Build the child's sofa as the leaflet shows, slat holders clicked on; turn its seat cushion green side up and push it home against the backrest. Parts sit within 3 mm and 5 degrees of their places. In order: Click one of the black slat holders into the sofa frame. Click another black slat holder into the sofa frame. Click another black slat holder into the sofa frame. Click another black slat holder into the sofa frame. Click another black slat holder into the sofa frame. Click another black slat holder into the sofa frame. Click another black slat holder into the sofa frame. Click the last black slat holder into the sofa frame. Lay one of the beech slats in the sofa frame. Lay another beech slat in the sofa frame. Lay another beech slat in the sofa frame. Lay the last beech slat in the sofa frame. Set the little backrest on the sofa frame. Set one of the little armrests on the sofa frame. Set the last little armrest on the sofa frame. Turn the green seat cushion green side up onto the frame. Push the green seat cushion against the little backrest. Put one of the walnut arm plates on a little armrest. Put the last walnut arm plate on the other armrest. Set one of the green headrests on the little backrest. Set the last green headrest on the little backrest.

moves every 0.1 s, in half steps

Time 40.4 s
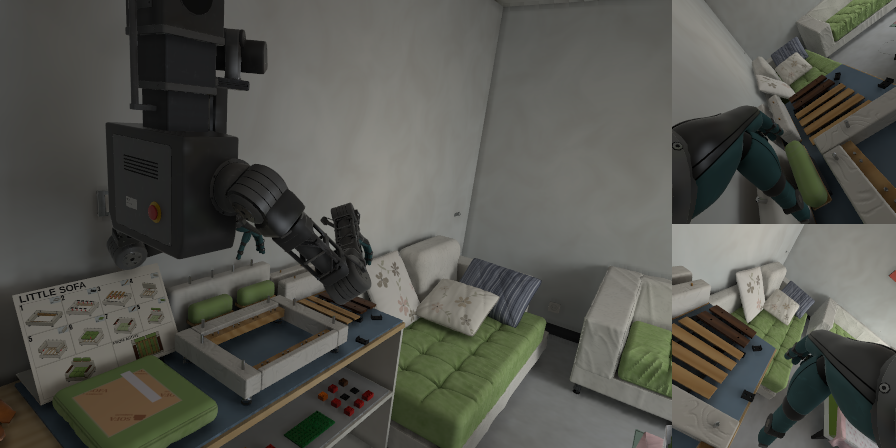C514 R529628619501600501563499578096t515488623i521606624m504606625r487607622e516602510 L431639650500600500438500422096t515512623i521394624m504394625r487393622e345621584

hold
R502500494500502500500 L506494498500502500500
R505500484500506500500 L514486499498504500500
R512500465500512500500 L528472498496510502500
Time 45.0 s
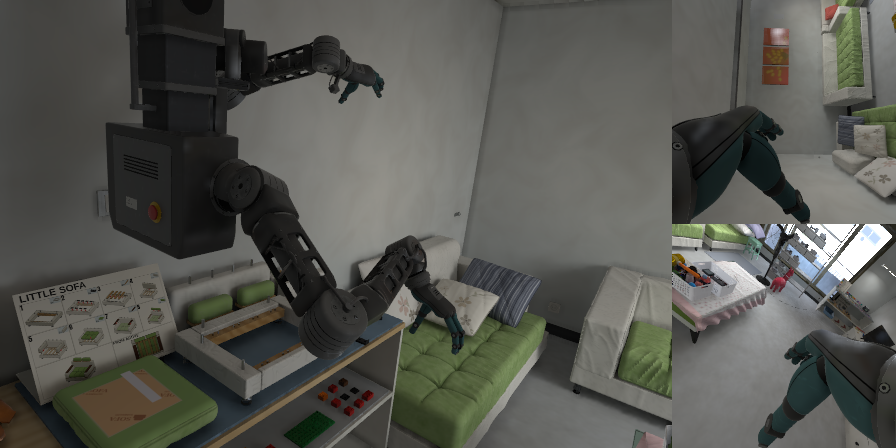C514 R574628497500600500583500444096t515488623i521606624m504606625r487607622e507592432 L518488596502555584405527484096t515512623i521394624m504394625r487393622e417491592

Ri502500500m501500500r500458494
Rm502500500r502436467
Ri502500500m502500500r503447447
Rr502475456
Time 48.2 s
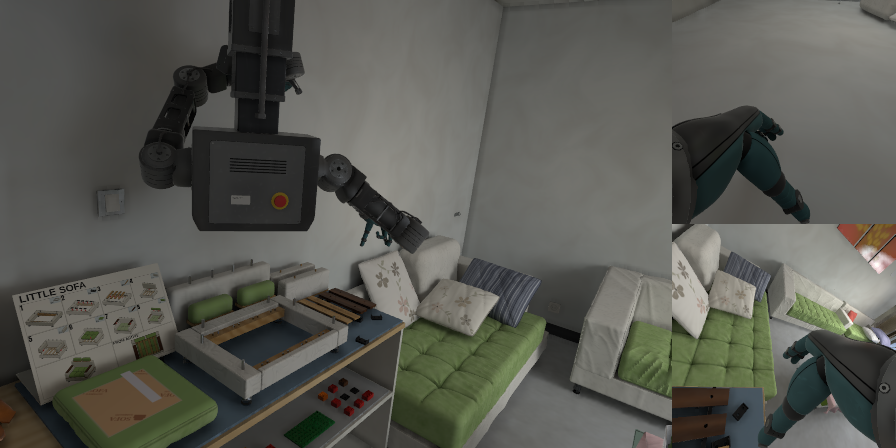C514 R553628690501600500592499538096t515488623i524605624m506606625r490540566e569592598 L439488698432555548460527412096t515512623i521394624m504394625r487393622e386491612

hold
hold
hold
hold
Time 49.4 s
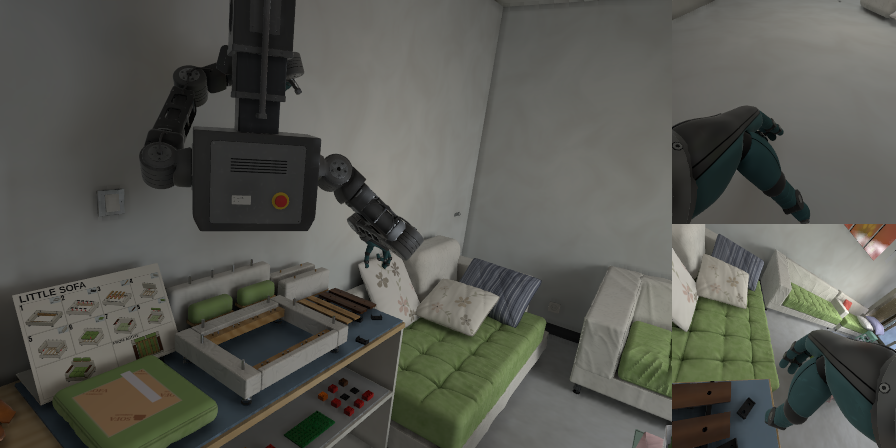C514 R557654689500600499596500529061t515508624i524584626m506584625r490540566e565598596 L438488698431555548460527412096t515512623i521394624m504394625r487393622e386491612

R520610495502512500500t500511500i500495500m500497500r500500499
R520608495500512500500t500503500i500498500m500498500r500501500
R520608495500512500500t500511499i500494500m500494499r500500499
R518608495502512500500t500498500i500501500m500499500r500500501
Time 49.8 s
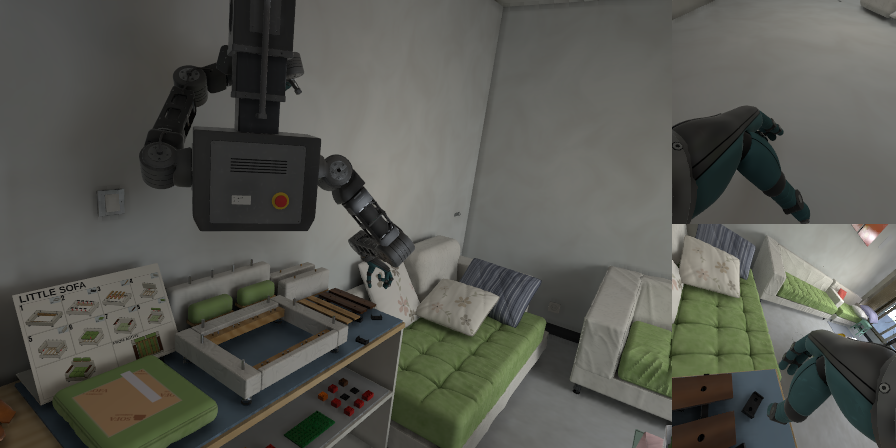C514 R561677689500600499598500521049t515516624i524580625m506580625r490540566e559605597 L438488698431555548461527412096t515512623i521394624m504394625r487393622e386491612

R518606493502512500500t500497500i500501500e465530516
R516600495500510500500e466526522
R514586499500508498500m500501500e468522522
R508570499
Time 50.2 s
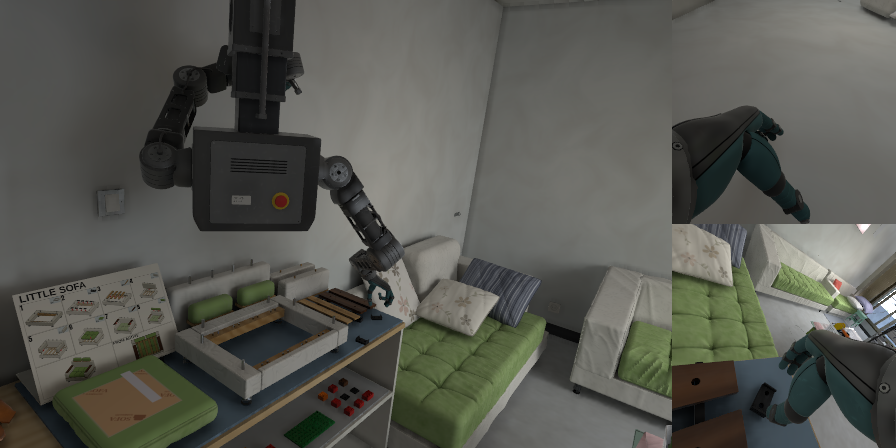C514 R564696688500600499599500514055t515512624i524582625m506581625r490540566e552610601 L438488698431555548461527412096t515512623i521394624m504394625r487393622e386491612

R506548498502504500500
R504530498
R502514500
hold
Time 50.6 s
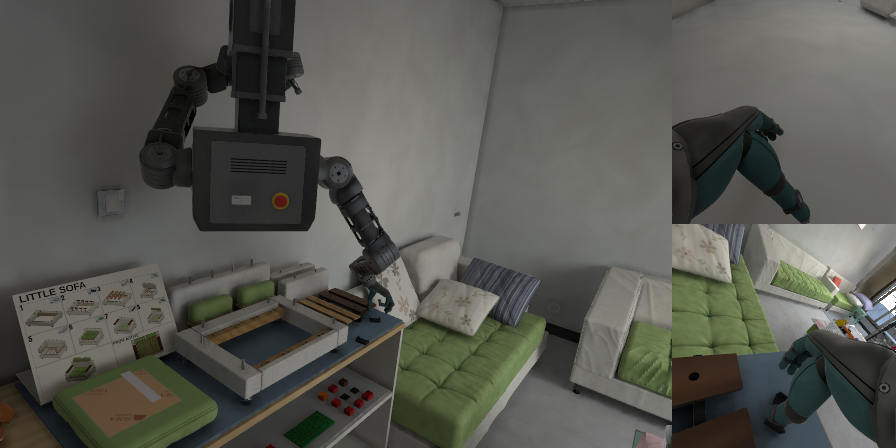C514 R565701688500600500599500513055t515512624i524582625m506582625r490540566e549612603 L438488698431555548461527412096t515512623i521394624m504394625r487393622e386491612

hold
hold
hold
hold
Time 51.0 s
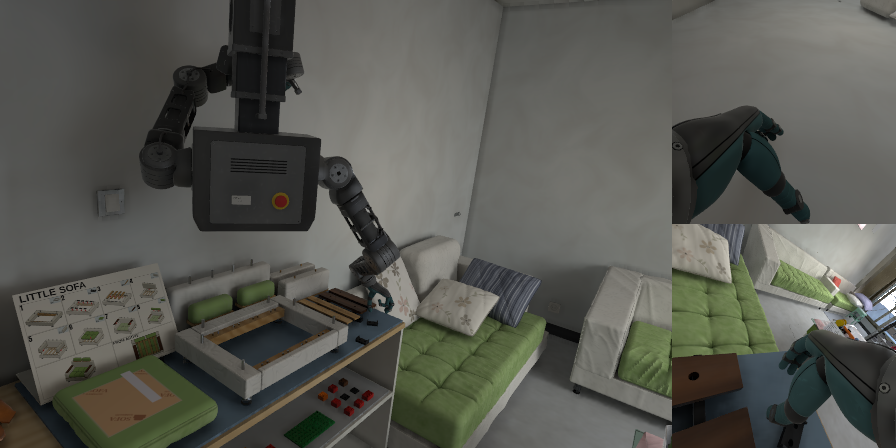C514 R565701688500600500599500513055t515512624i524582625m506582625r490540566e549612602 L438488698431555548461527412096t515512623i521394624m504394625r487393622e386491612

R497482492500502500500
R491468479500506498500
R482476447500514498500
R471498422500520500500
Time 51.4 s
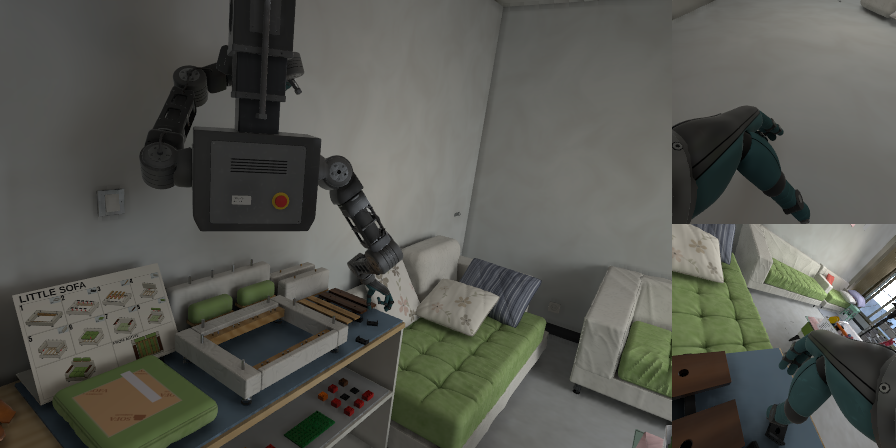C514 R563697681501600500600499506055t515512624i524582625m506582625r490540566e551612598 L438488698431555548461527412096t515512623i521394624m504394625r487393622e386491612

R471518426498518500500
R481528455498512500500
R493520485
hold
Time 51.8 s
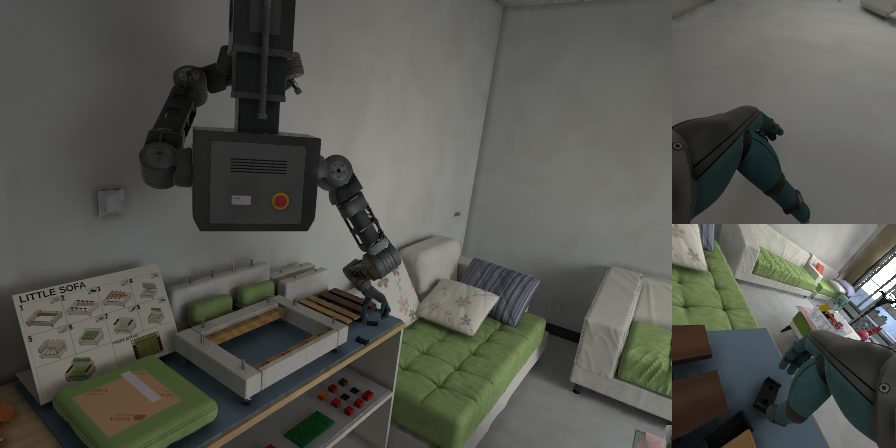C514 R559701673500600500600500499055t515512624i524582625m506582625r490540566e549614591 L438488698431555548461527412096t515512623i521394624m504394625r487393622e386491612

hold
R500500500
hold
R498508500
R492522503502500500500
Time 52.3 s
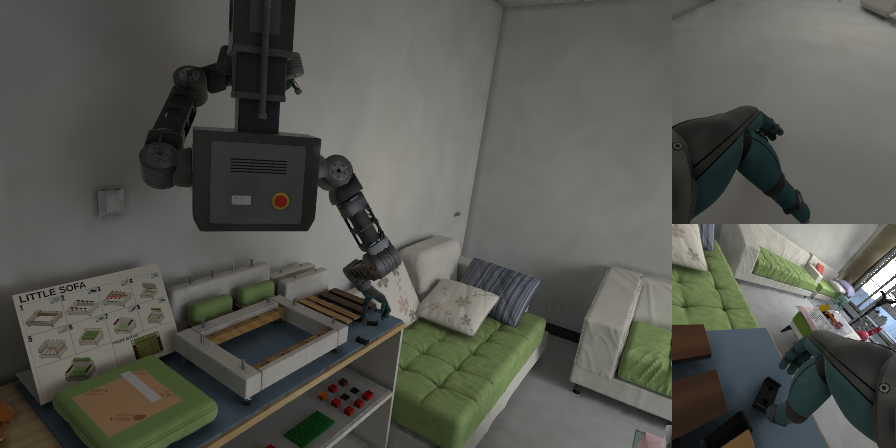C514 R559702673500600500600500499055t515512624i524582625m506582625r490540566e548614591 L438488698431555548461527412096t515512623i521394624m504394625r487393622e386491612

R488534503
R492534501
R498524500e493502512
R500512500
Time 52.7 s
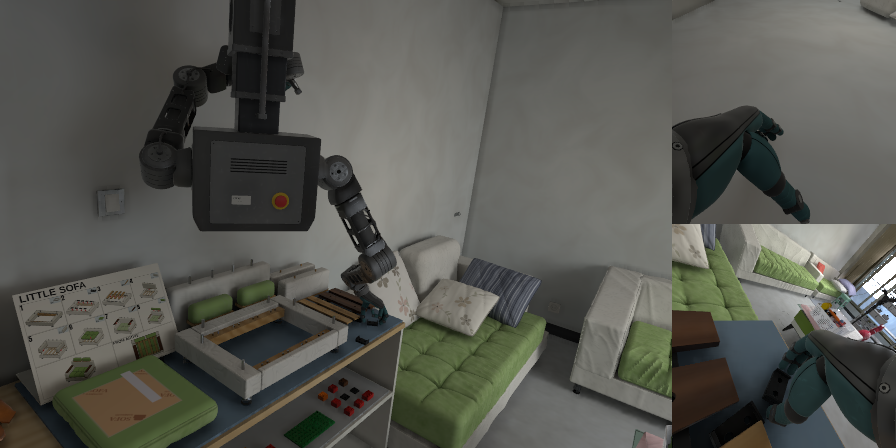C514 R558707673500600500600500499055t515512624i524582625m506582625r490540566e545616594 L438488698431555548461527412096t515512623i521394624m504394625r487393622e386491612

hold
hold
Rt500511500i500489500m500489500
Rt500510499i500495499m500495499r500500499
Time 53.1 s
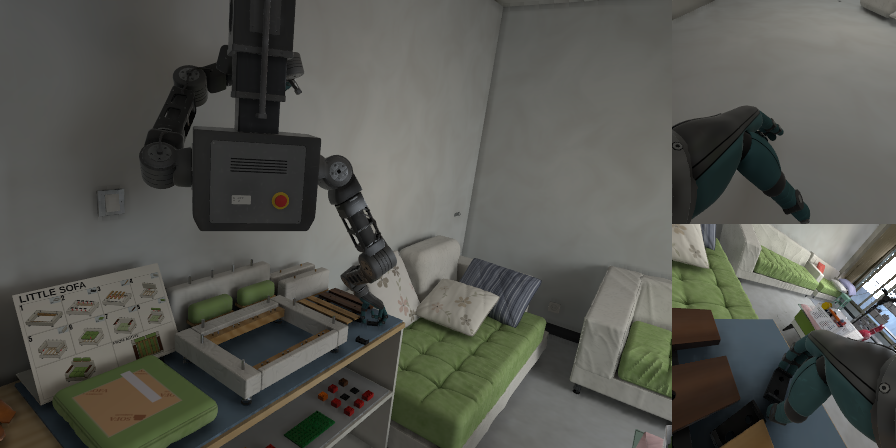C514 R558708673500600501600500499052t515513624i524580625m506580625r490540566e545615594 L438488698431555548461527412096t515512623i521394624m504394625r487393622e385491612

Rt500504500i500496500m500497500
Rt500505499i499497499m500497499
Rt501520496i499487498m500488497r500500498
Rt503536489i498480496m499481494r500500497
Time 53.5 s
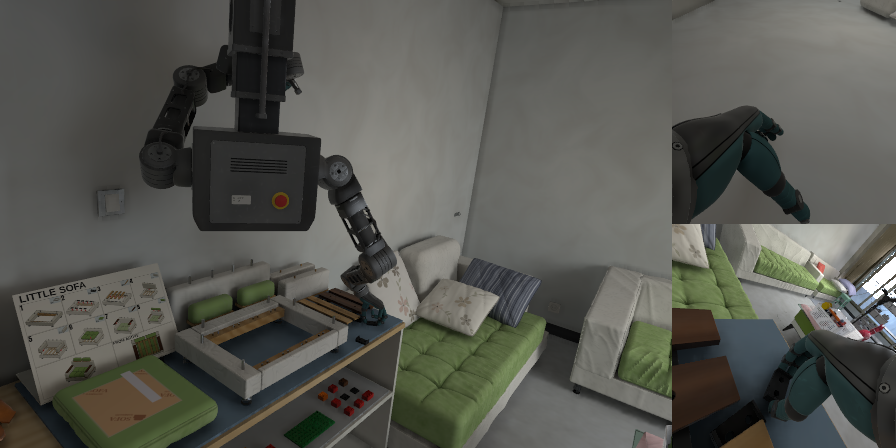C514 R558708673500600500600500499042t515518624i524575625m506575625r490540565e545615594 L438488698431555548461527412096t515512623i521394624m504394625r487393622e385491612

Rt504541486i498479495m499480493
Rt505541485i498479495m499480493r500500497
Ri498478494r500500497
Rt504540486i498479495
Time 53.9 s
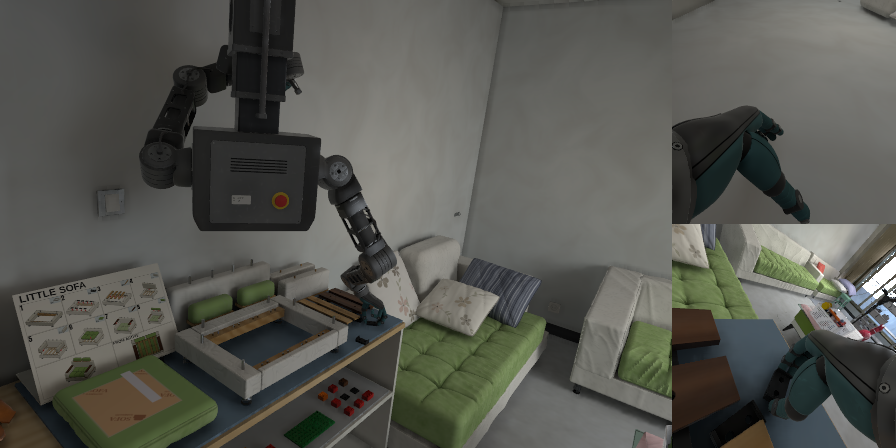C514 R558708673500600500600500499040t515520624i524574625m506574625r490540561e545615594 L438488698431555548461527412096t515512623i521394624m504394625r487393622e385491612

Rt504536487i498480495m499482494r500501497
R500498500t503532490i498483496m500484495
R500490500t502529492i499485497m500486496r500501497
R500478500t502526493i499486497m500487497
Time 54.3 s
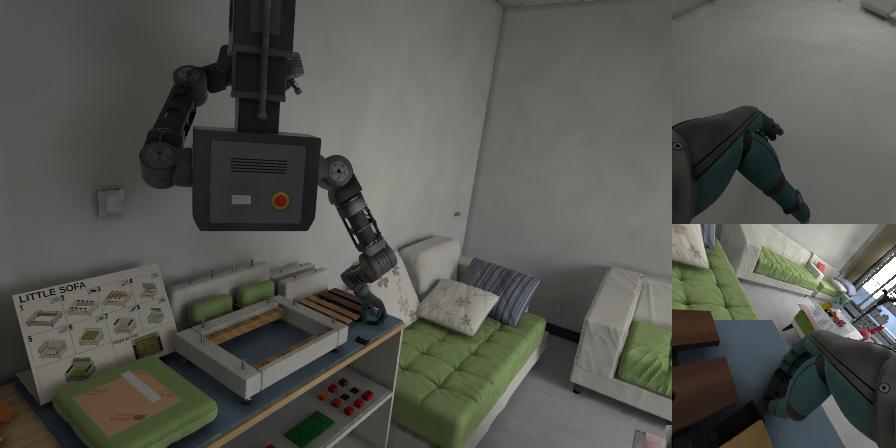C514 R558707673500600500600500499040t515519624i524574625m507574625r490541558e546615594 L438488698431555548461527412096t515512623i521394624m504394625r487393622e385491612

R494462500500498502500t502525494i499487498m499488497r500501498
R482450497500496500500t502523495
R460442493500490500500t502522495i499488498m499488497r500501499
R441442488500486500500m500489497r500501499
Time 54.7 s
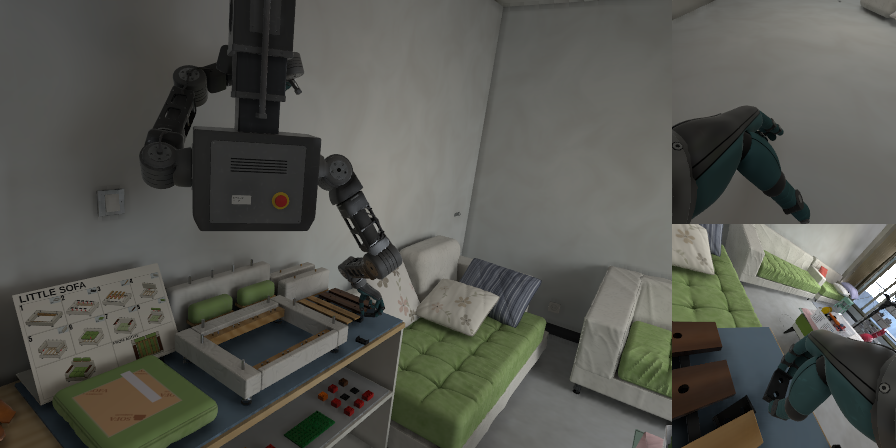C514 R552697672500600501600500504041t515518624i524574626m506574625r490542556e549613590 L438488698431555548461527412096t515512623i521394624m504394625r487393622e385491612

R421448483498480500500t502524494e514490477
R405454480498476500500t502526493i499487497m500488496
R395458479500474500500t502528493i498486497m499487496
R393458477500472502500t503529492m499486496
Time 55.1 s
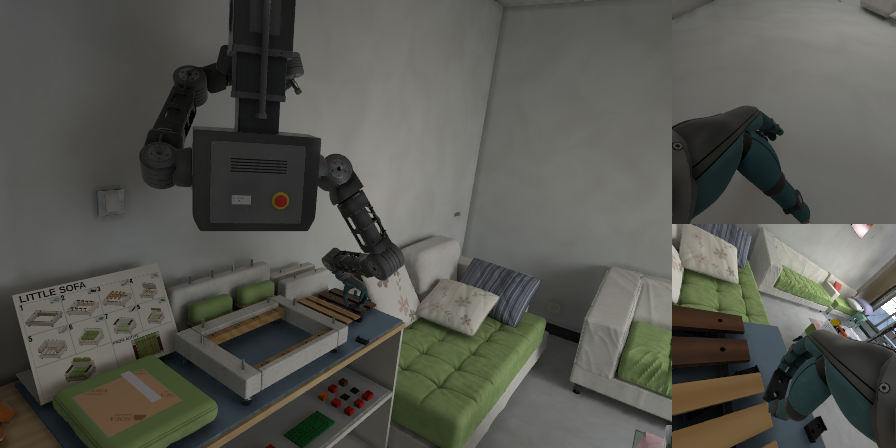C514 R533687668500600501598499520040t515519624i524574626m506574625r490543556e550612585 L438488698431555548461527412096t515512623i521394624m504394625r487393622e385491612

R395458477500472502500t503530492i498485497e496504494
R395458479500472500500e494506502
R395460479500474500500e487510507
R393460479500474502500e481512509
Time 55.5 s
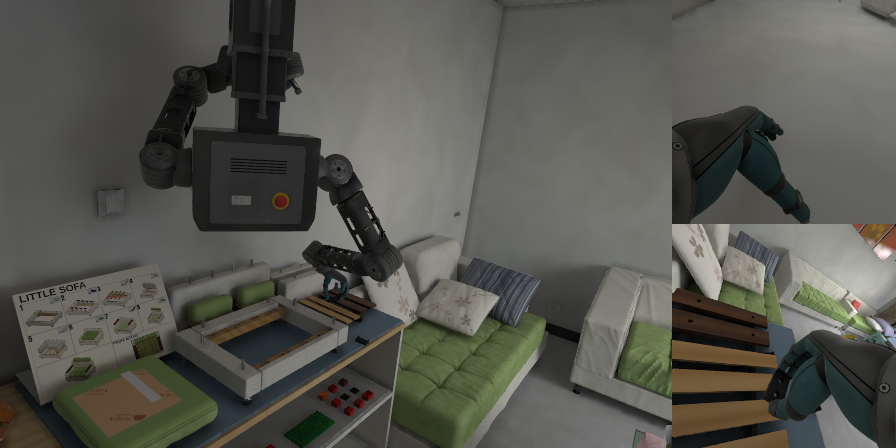C514 R512679663500600501592499538040t515519624i523574626m506574625r490543556e549614585 L438488698431555548461527412096t515512623i521394624m504394625r487393622e386492612

R395458479498474502500t502528492i499486497m500487496e477514512
R397458479498474500500
R407462482500476500500
R421470483500480500500
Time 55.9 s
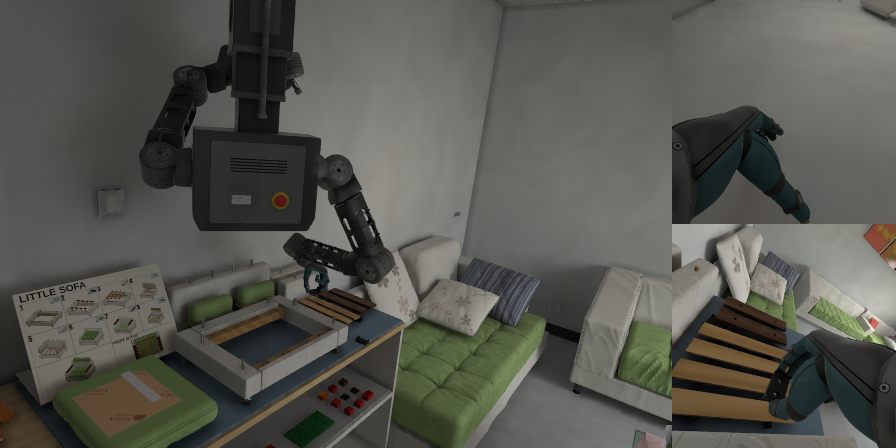C514 R493671659500600501584499554040t515519624i524574626m506574625r490543556e543617587 L438488698431555548461527412096t515512623i521394624m504394625r487393622e386491612

R443478488500484500500
R462486493500490502500t502527493
R482494497
R494498498
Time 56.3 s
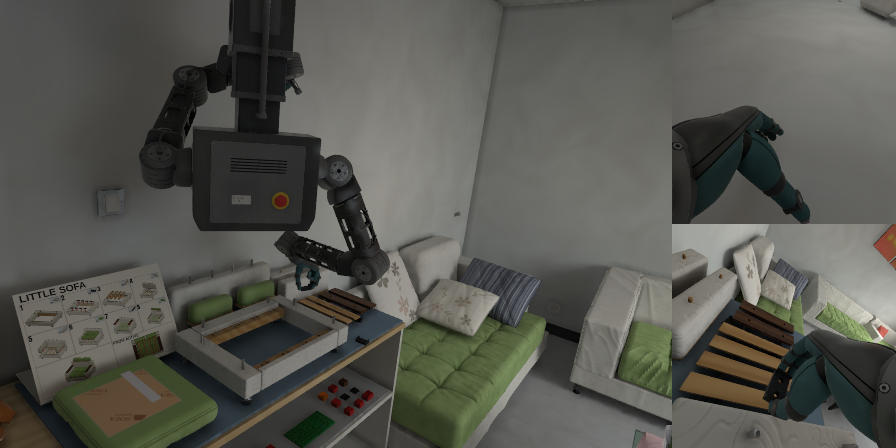C514 R486668657500600500581500559040t515519624i524574626m506574625r490543556e540619588 L438488698431555548461527412096t515512623i521394624m504394625r487393622e386491612

hold
Rt502526493i499487497m500488496
hold
Rt502525494 B498502500
B494508500
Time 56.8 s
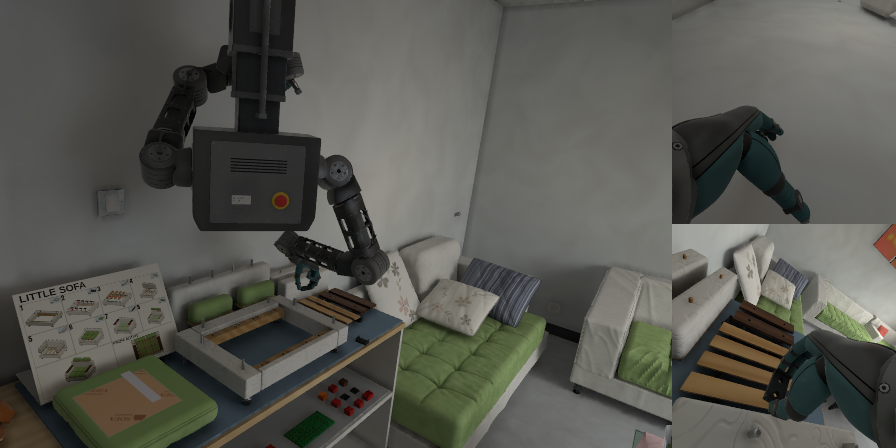C514 R486668657500600500581500559040t515519624i524574625m507574625r490543556e540619588 L438488698431555548461527412096t515512623i521394624m504394625r487393622e385491612

B489518500
R496500498500498500500 B482528500
R496500498 B475537500
Rt502527493 B470544501
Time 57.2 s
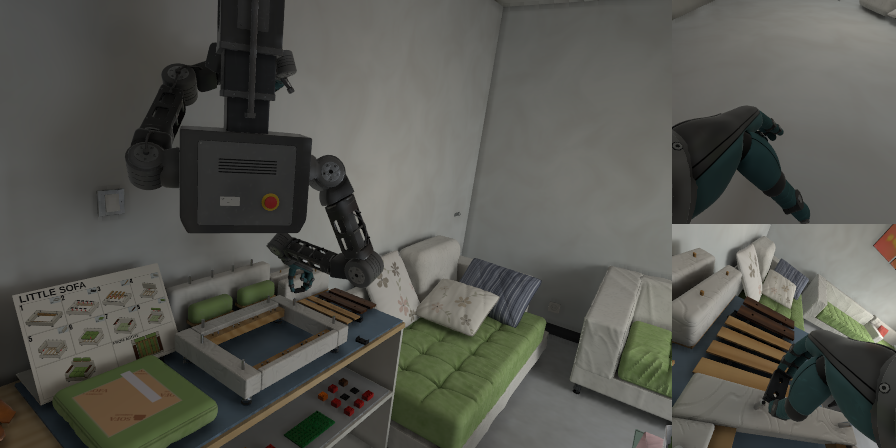C514 R479668648500600500581500559040t515518624i524574625m507574625r490543556e533619579 L431488689431555548461527412096t515512623i521394624m504394625r487393622e378491603

B467551501
B464556501
B462559500
B460560500
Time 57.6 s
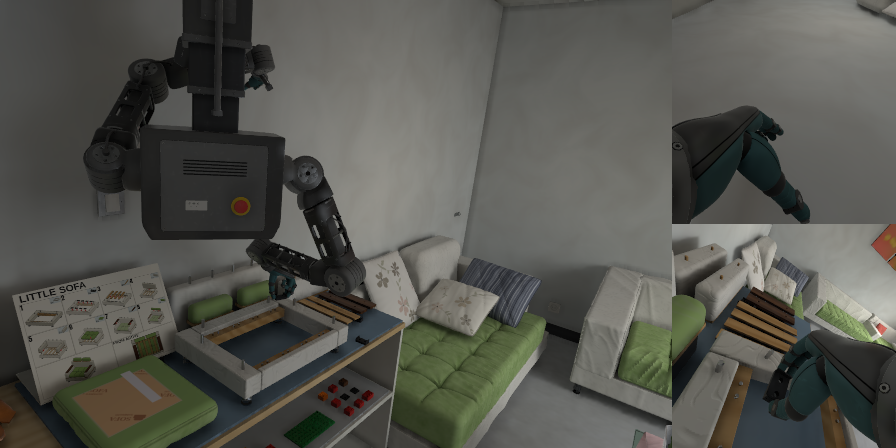C514 R462668628500600500580500560040t515518624i524574625m507574625r490543556e516619559 L414488669431555548461527412096t515512623i521394624m504394625r487393622e362491582

B460560501
B462558501
B465555501
B468549500
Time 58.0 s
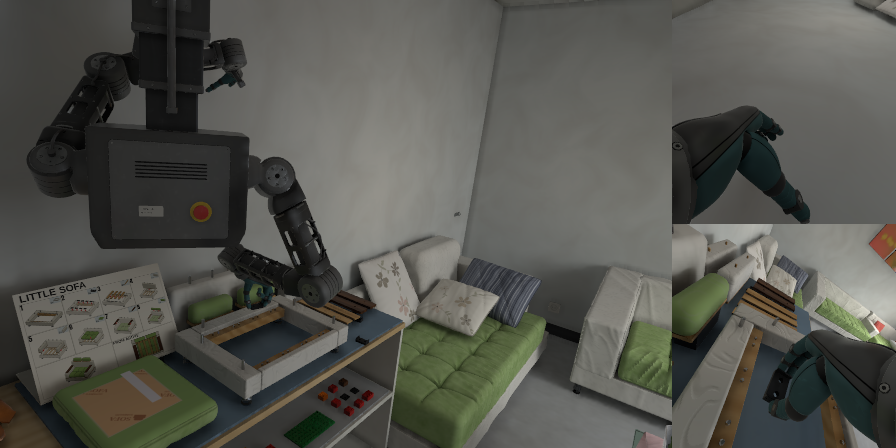C514 R444668606500600500580500560040t515518624i524574625m507574625r490543556e498619537 L396488647431555547461527412096t515512623i521394624m504394625r487393622e344491560

B472543500
B477535500
B482527501
B489517501
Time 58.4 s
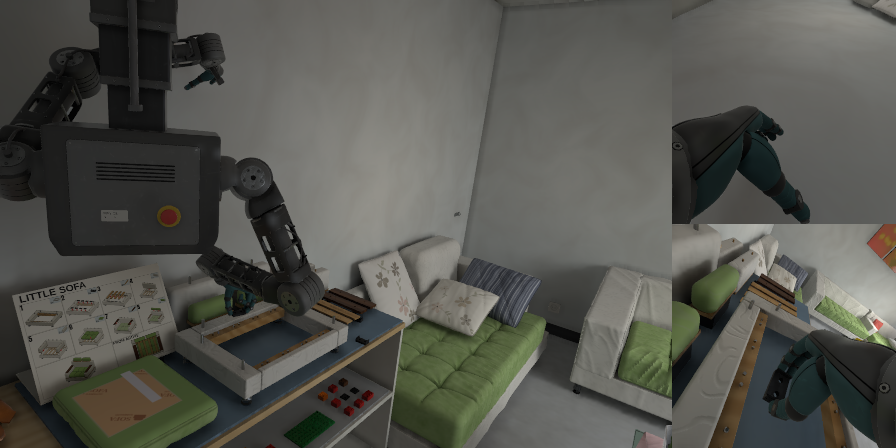C514 R433668593500600500580500560040t515518624i524574625m507574625r490543556e487619523 L386488634431555547461527412096t515512623i521394624m504394625r487393622e333491546

B495508500
hold
hold
hold
